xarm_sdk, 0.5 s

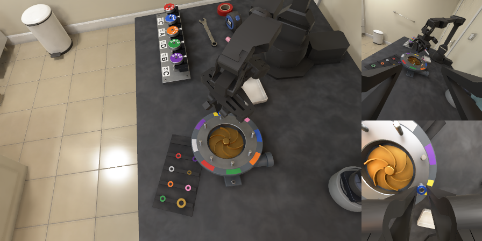R 304 -202 897, 5 -7 -100, 56 -82 9, 15. L 274 158 1019, 4 -98 -21, -93 -12 34, 66. Camera 357 120 1438, 10 -49 -87, -99 2 -12
right.set_servo_cartesian([303.8, -202.3, 896.7, 175.1, -0.2, 34.4])
right.set_gripper_position(193)
left.set_servo_cartesian([274.3, 158.3, 1018.6, 122.1, -66.4, -27.3])
left.set_gripper_position(850)

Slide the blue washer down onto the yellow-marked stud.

right.set_servo_cartesian([304.0, -203.5, 890.4, 175.2, -0.5, 34.4])
right.set_gripper_position(134)
left.set_servo_cartesian([274.6, 158.1, 1018.6, 122.2, -66.4, -27.4])
